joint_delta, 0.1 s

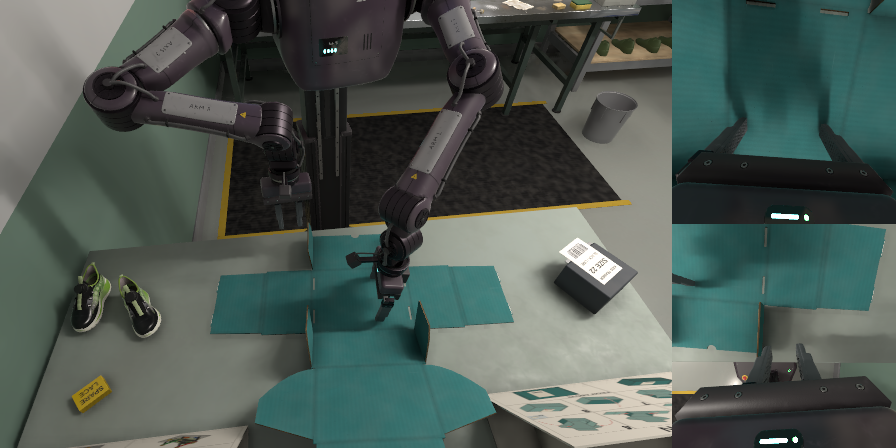R joints 66 59 -95 132 -77 -37 165, 319 -201 110, 18 -4 -98, -8 -100 2, 34. L joints 78 -4 -122 52 -51 14 49, 523 -43 16, -4 -15 -99, -97 24 0, 104. Torso joints 873. Base. Camera 974 -271 839, -63 18 -75, 28 96 -1

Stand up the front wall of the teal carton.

R500500501497501502497500 L491492497487503502498501 B500500500
